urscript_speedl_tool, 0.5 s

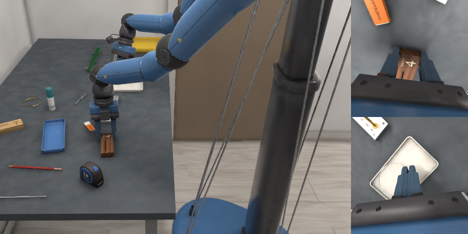R -231 697 1464, -22 92 -34, -84 0 55, 3. L -222 746 1052, 2 99 -10, 98 -1 19, 41. Base. Camera 1546, 2 53 84, 100 -3 0

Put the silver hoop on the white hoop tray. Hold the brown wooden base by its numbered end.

speedl(in_tool([-0.030, 0.002, 0.071, -0.01, -0.08, -0.01]), a=5) # right
rq_move(254) # right
speedl(in_tool([0.000, 0.000, 0.000, 0.00, 0.00, 0.00]), a=5) # left
rq_move(171) # left
set_base([0.000, 0.000, 0.000])
